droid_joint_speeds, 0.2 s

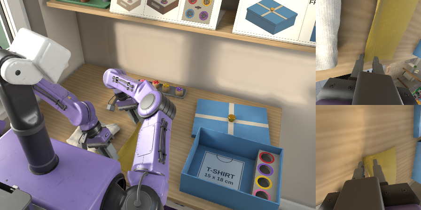R joints 109 -10 58 58 -29 -119 99, 539 -12 28, -1 -47 -88, -2 -88 47, 25. L joints 131 32 54 136 -60 -37 94, 314 -7 27, -1 -46 -89, -2 -89 46, 25. Torso joints 566. Base. Camera -247 -410 841, 71 28 -64, 38 -93 1

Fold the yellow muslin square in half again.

[0.04, 0.02, 0.04, -0.01, 0.06, -0.01, -0.03, 0.71, 0.07, 0.03, 0.04, 0.00, 0.13, -0.11, -0.01, 0.71, 0.000, 0.000, 0.000, 0.00]
